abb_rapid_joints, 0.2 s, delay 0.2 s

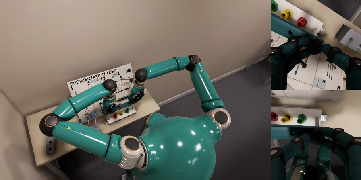R joints 111 32 -86 101 106 -78 165, 369 41 1004, -1 1 -100, 24 -97 -1, 17, tips 0 -17 145, 12 17 146, -12 17 146. L joints 83 77 -63 129 -81 89 -165, 344 223 1005, 0 0 -100, -56 83 0, 17, tips 0 18 145, 12 -17 146, -12 -16 147. Torso joints 484. Base. Camera -137 381 1888, 52 -33 -79, -37 -92 14
T_ROB_R: MoveAbsJ [111.3,32.2,-85.6,100.7,105.5,-77.8,165.1], vmax, fine, tool0;
T_ROB_R: g_MoveTo 17.0;
T_ROB_R: Set_thumb [0.0,-17.0,144.9];
T_ROB_R: Set_index [11.5,17.0,146.2];
T_ROB_R: Set_middle [-11.5,17.1,146.0];
T_ROB_L: MoveAbsJ [82.6,77.3,-63.2,129.1,-81.0,89.2,-165.2], vmax, fine, tool0;
T_ROB_L: g_MoveTo 17.0;
T_ROB_L: Set_thumb [0.0,17.5,144.9];
T_ROB_L: Set_index [11.5,-16.9,146.4];
T_ROB_L: Set_middle [-11.5,-16.3,146.5];
Set_torso [484.4];
Set_base [0.0,0.0,0.0];

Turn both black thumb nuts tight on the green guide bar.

T_ROB_R: MoveAbsJ [109.5,32.0,-83.3,100.4,104.5,-80.2,135.9], vmax, fine, tool0;
T_ROB_R: g_MoveTo 25.8;
T_ROB_R: Set_thumb [0.0,-22.2,144.5];
T_ROB_R: Set_index [11.5,22.1,145.6];
T_ROB_R: Set_middle [-11.5,22.0,145.5];
T_ROB_L: MoveAbsJ [83.5,77.4,-63.9,129.2,-80.6,89.1,-135.0], vmax, fine, tool0;
T_ROB_L: g_MoveTo 25.2;
T_ROB_L: Set_thumb [0.0,22.1,145.2];
T_ROB_L: Set_index [11.5,-21.6,146.7];
T_ROB_L: Set_middle [-11.5,-21.4,146.9];
Set_torso [485.4];
Set_base [-0.1,0.0,0.0];
